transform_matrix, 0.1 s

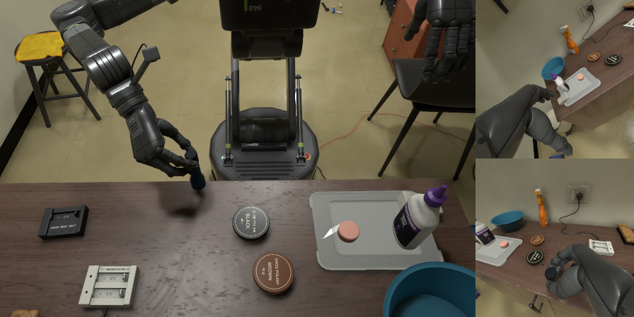R 614 -180 951, -1 65 -76, 100 0 0, 19, tips 15 27 125, 24 60 126, 6 61 126, -10 40 64, -21 39 57. L 500 243 1100, 0 0 -100, -100 0 0, 96, tips 15 12 123, 21 -106 124, 4 -106 125, -13 -107 122, -28 -104 102. Camera 1010 -56 1474, -60 -4 -80, -1 100 -4
right matrix: 0.001 1.000 -0.005 0.614 0.764 0.003 0.646 -0.180 0.646 -0.005 -0.764 0.951; gripper: 0.019; thumb: 0.015 0.027 0.125; index: 0.024 0.060 0.126; middle: 0.006 0.061 0.126; ring: -0.010 0.040 0.064; little: -0.021 0.039 0.057
left matrix: 0.001 -1.000 -0.003 0.500 -1.000 -0.001 0.000 0.243 0.000 0.003 -1.000 1.100; gripper: 0.096; thumb: 0.015 0.012 0.123; index: 0.021 -0.106 0.124; middle: 0.004 -0.106 0.125; ring: -0.013 -0.107 0.122; little: -0.028 -0.104 0.102

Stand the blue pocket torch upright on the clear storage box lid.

right matrix: 0.000 1.000 -0.006 0.615 0.764 0.003 0.645 -0.175 0.645 -0.004 -0.764 0.979; gripper: 0.004; thumb: 0.016 0.037 0.123; index: 0.023 0.054 0.124; middle: 0.006 0.057 0.124; ring: -0.010 0.040 0.061; little: -0.020 0.039 0.056
left matrix: 0.001 -1.000 -0.002 0.500 -1.000 -0.001 0.001 0.243 -0.001 0.002 -1.000 1.100
